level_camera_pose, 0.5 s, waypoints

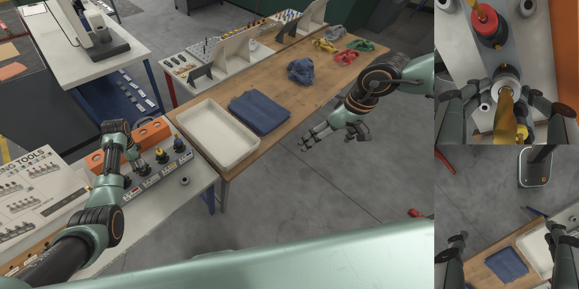R 337 455 326, 0 100 0, -99 0 -16, 126, tips 0 -75 146, 12 74 147, -12 74 147. L -344 711 392, 0 100 -1, -37 1 93, 49, tips 0 33 145, 12 -33 146, -12 -32 147. Base. Camera 875, 0 82 57, 100 0 0
R584614332500600500401500484126t500500500i500500500m500500500 L414678348500600499463501593049t500500500i500500500m500500500 B500500500

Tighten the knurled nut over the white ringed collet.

R584614331500600500401500484126 L414678348500600500405500531052t500502500i500499500m500499500 B500501500
